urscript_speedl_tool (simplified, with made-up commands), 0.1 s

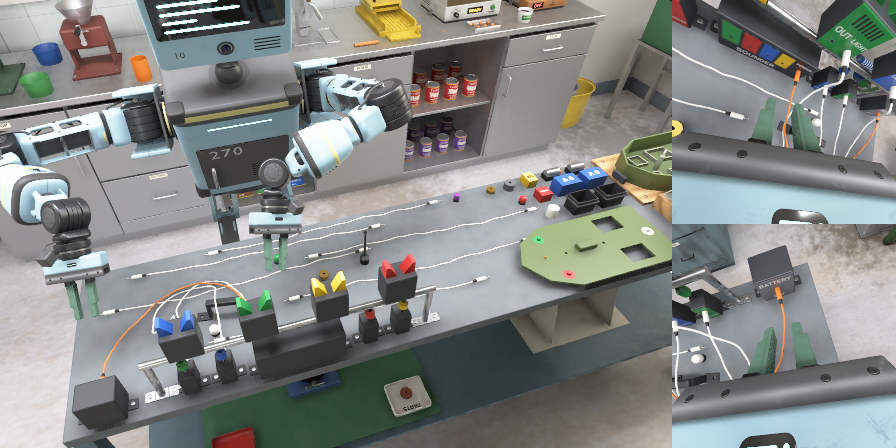R -548 797 578, 13 79 -60, -98 -1 -22, 21. L -159 796 700, -2 74 -67, -88 -33 -34, 21. Base. Camera 952, -2 69 72, 100 3 0

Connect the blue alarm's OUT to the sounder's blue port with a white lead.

right: speedl(in_tool([-0.035, 0.010, -0.103, -0.34, 0.02, 0.45]), a=5)
right: rq_move(206)
left: speedl(in_tool([0.015, -0.140, -0.124, 0.62, 0.13, -0.20]), a=5)
left: rq_move(206)
set_base([0.000, 0.000, 0.00])
